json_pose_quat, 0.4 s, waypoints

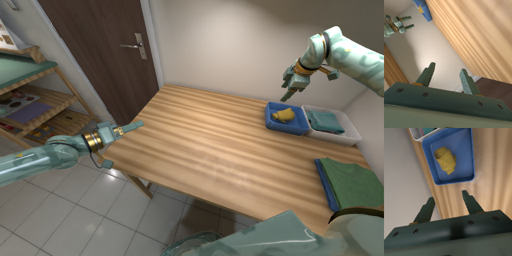R 525 -559 188, 27 -20 -94, -76 55 -33, 66. L 542 79 158, 46 -85 -25, 56 50 -66, 60. Base. Head -17 49. Camera 175 -23 509, 63 -19 -75, -29 -96 0
{"right": {"position": [0.525, -0.559, 0.188], "rotation": [0.074, -0.448, 0.878, -0.153], "gripper": 0.066}, "left": {"position": [0.542, 0.079, 0.158], "rotation": [0.375, 0.124, 0.780, -0.486], "gripper": 0.060}, "base": [0.000, 0.000, 0.000], "head": [-0.299, 0.851]}

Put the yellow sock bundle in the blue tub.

{"done": true}
